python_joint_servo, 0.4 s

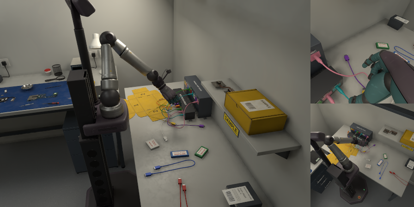R joints -82 35 -67 127 -23 16 123, 480 70 1013, 40 17 -90, 39 -92 0, 51, tips 15 2 125, 15 91 126, 6 44 74, -10 40 66, -22 39 59. Torso joints 725. Base. Camera 146 -1200 1819, 13 84 -53, 98 -17 -4
arm.servo_j([-1.434, 0.612, -1.175, 2.214, -0.401, 0.281, 2.145])
arm.gripper.move(0.051)
arm.move_thumb(0.015, 0.002, 0.125)
arm.move_index(0.015, 0.091, 0.126)
arm.move_middle(0.006, 0.044, 0.074)
arm.move_ring(-0.010, 0.040, 0.066)
arm.move_little(-0.022, 0.039, 0.059)
torso.move(0.725)
base.move(0.000, 0.000, 0.000)

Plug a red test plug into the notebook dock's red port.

arm.servo_j([-1.215, 0.498, -1.406, 2.483, -0.705, -0.288, 1.946])
arm.gripper.move(0.043)
arm.move_thumb(0.015, 0.007, 0.125)
arm.move_index(0.015, 0.086, 0.126)
arm.move_ring(-0.010, 0.040, 0.067)
arm.move_little(-0.021, 0.039, 0.059)
